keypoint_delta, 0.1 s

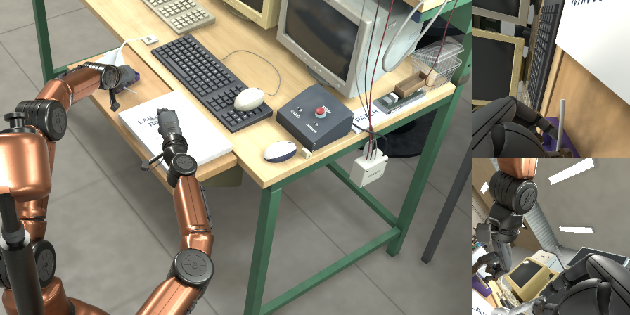R -106 1314 1447, -22 51 83, -14 -86 49, 0, tips 13 31 104, 14 47 105, 6 37 55, -8 35 49. L -229 1371 1635, -20 87 45, -75 16 -64, 7, tips 13 -25 104, 13 -53 105, 5 -37 62, -8 -34 55. Camera 1399, 5 71 70, 100 -8 0

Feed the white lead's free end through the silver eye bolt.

Rt501506498i501494498m500500501r500500500 L500500500503500503497501497t500498500i500503500m500500500r500500499
